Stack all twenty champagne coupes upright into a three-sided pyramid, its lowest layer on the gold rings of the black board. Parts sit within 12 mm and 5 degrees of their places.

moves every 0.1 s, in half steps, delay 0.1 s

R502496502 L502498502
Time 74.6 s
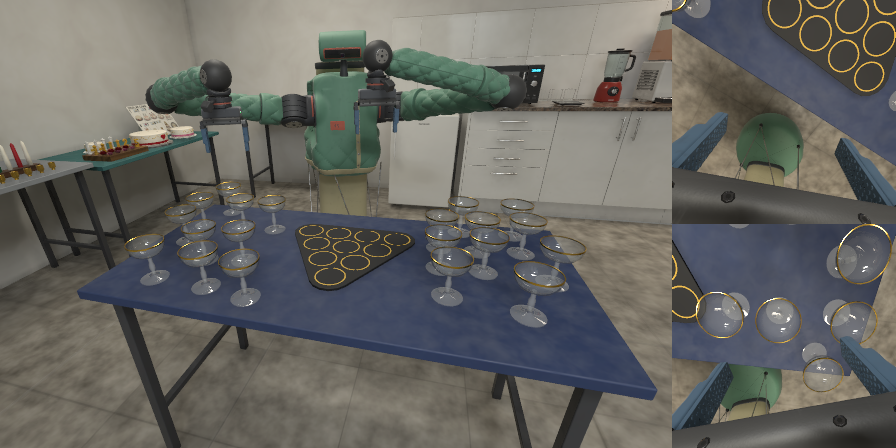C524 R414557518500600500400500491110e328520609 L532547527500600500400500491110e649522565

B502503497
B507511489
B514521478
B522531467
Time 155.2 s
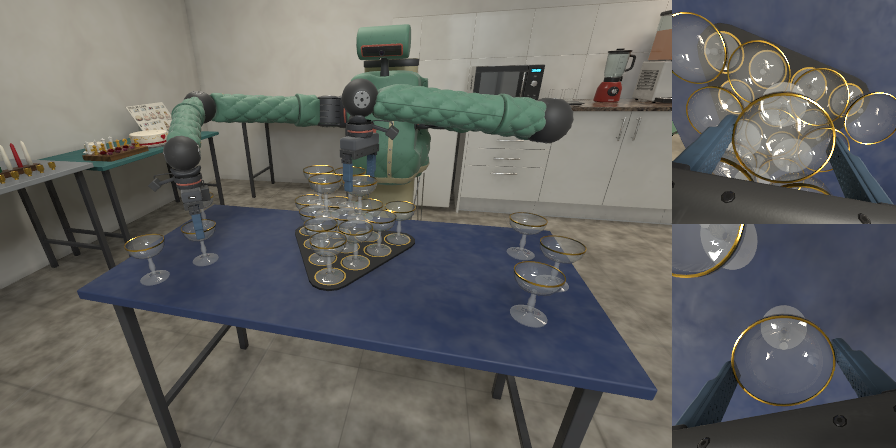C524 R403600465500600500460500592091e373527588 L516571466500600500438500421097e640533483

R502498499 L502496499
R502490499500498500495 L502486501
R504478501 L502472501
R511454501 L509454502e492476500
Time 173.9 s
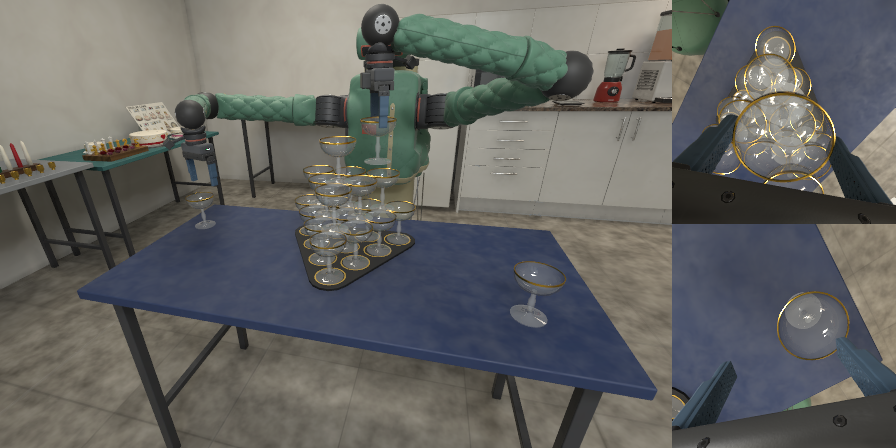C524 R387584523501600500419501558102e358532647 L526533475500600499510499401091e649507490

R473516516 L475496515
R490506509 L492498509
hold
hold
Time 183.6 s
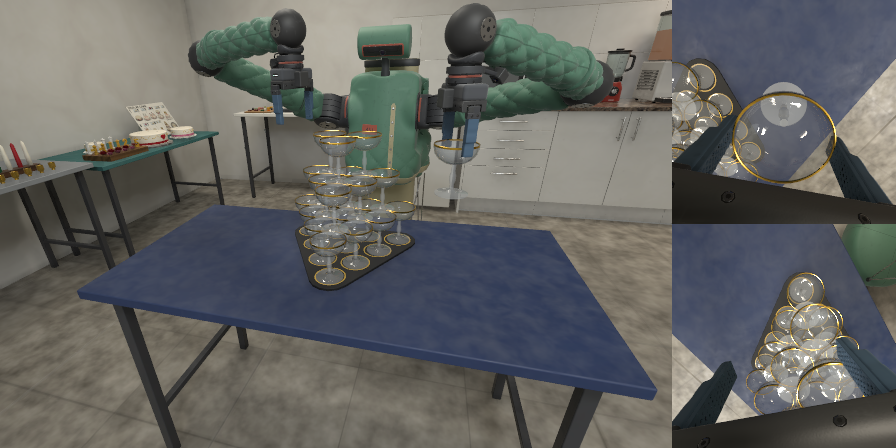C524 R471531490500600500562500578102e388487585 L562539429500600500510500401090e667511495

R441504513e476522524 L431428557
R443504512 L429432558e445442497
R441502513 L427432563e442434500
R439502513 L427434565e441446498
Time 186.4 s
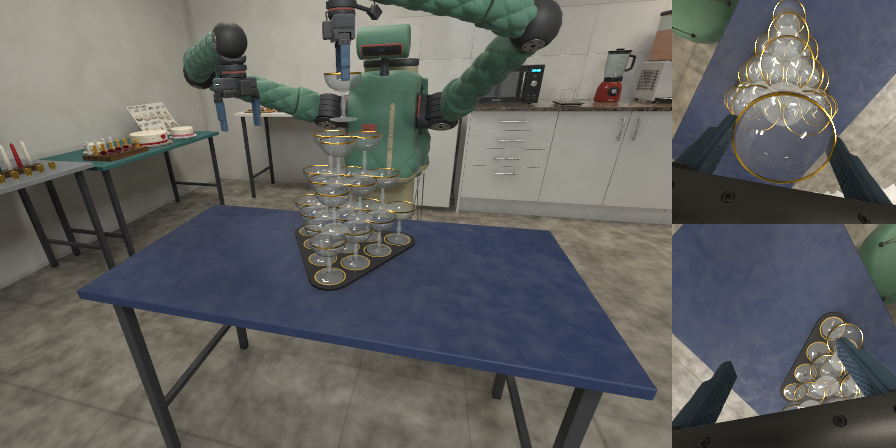C524 R434536497500600500562500578102e373498606 L506507476500600500510500401090e628477497

L504538501
L502532501
L503520503
L503510503
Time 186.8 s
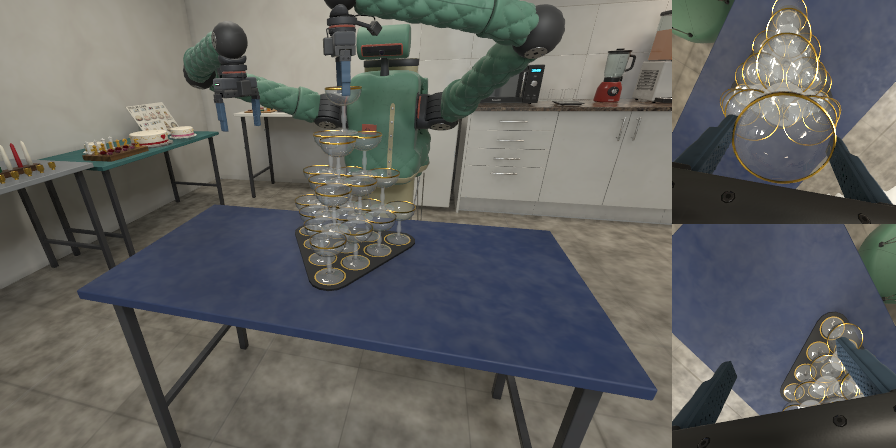C524 R434536497500600500562500578102e373498606 L506515476500600500510500401090e629481495

L502504501500500500512
hold
hold
hold
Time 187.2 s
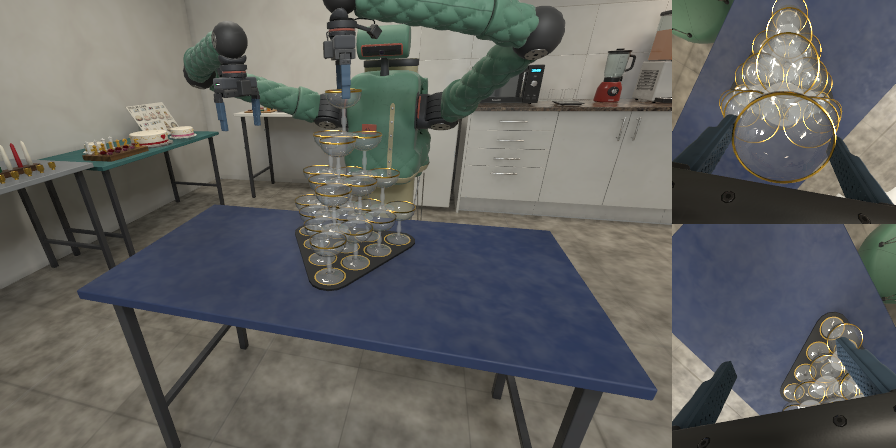C524 R434536497500600500562500578102e372498606 L506516476500600500510500401101e629482495

L502496501
L503486503
L505474503e488492503
L507458502
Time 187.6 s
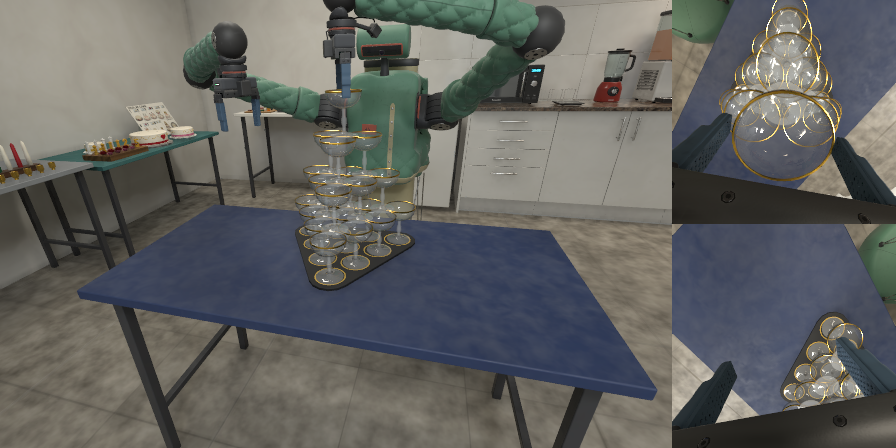C524 R434536497500600500562500578102e373498606 L506515476500600500510500401102e629482495

L515448500
L535448492
L561458482
R504496501 L589472476
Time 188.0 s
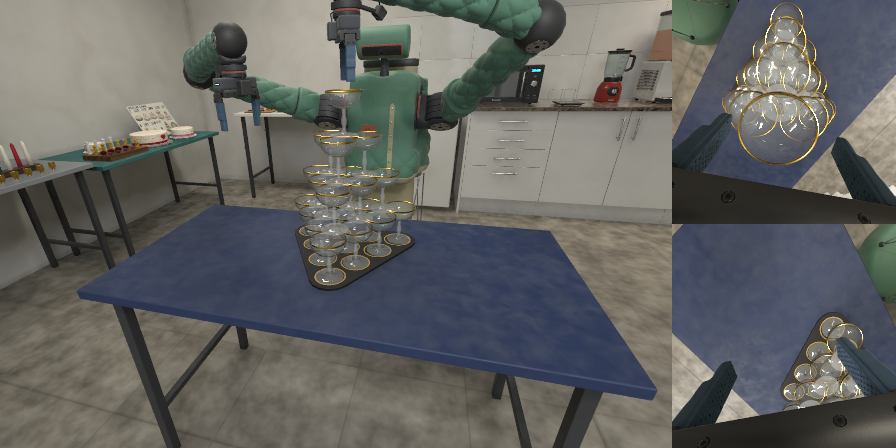C524 R433536497500600500562500578102e373498606 L510505474500600500510500401102e631478497

L600484473e569516507
L604492472e572518510
L603496474e571526509
L600502473e569530509
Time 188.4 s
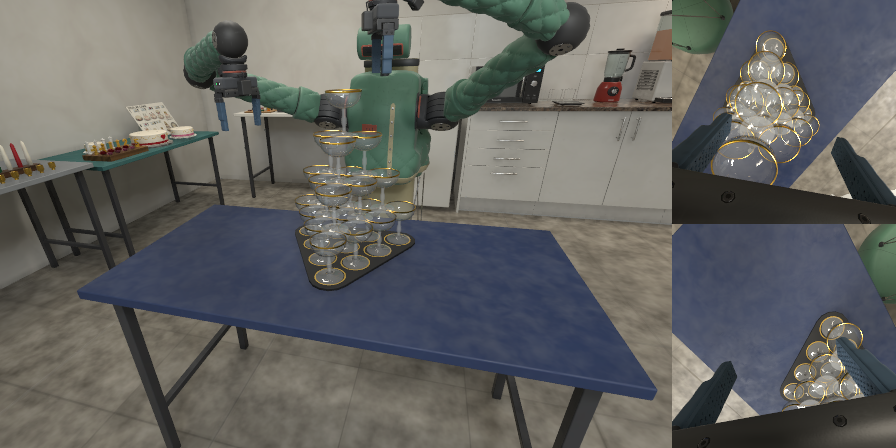C524 R434536497500600500562500578102e373498606 L531503468500600500510500401102e647480500

L604506470e570532511
L606508471e571516523
L606510471e572504533
L605510474e567512530
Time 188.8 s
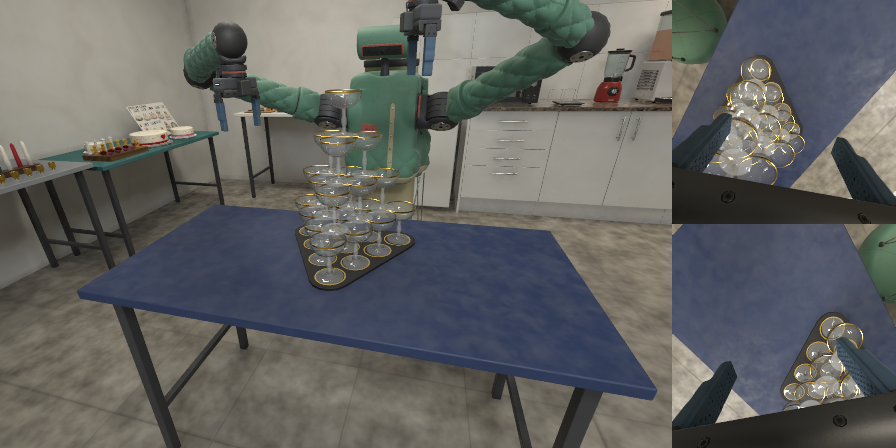C524 R434536497500600500562500578102e372498607 L552504462500600500510500401102e664484504

L601512475e561526522
L592512473
L579510477
L558508485
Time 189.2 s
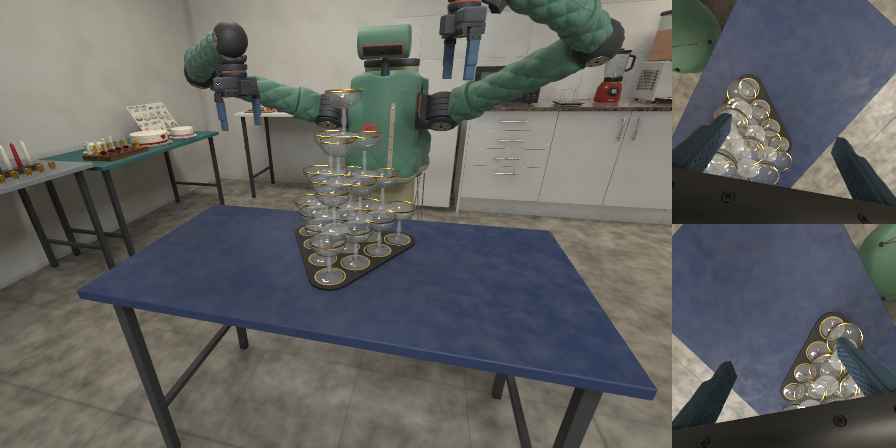C524 R434536497500600500562500578102e372498607 L572507456500600500510500401102e678488511

L535502492
L514498498
hold
hold
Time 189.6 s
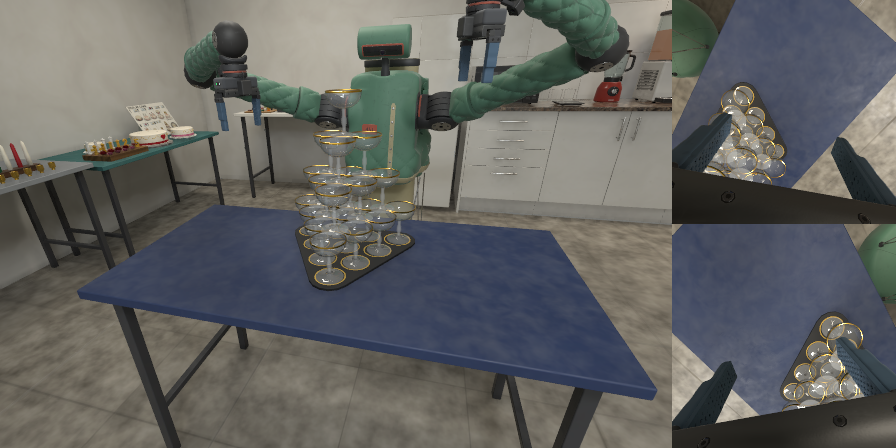C524 R434536497500600500562500578102e372498606 L578508454500600500510500401102e684491513

hold
hold
hold
hold
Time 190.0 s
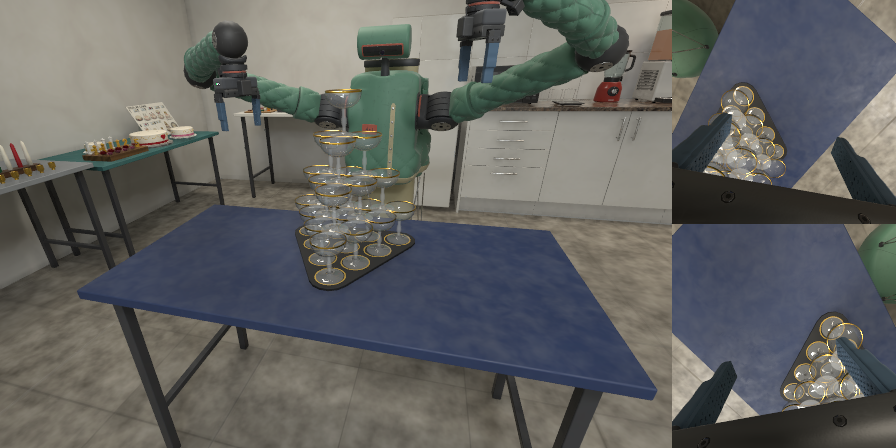C524 R434536497500600500562500578102e372498606 L578508454500600500510500401102e684491513

hold
hold
hold
hold
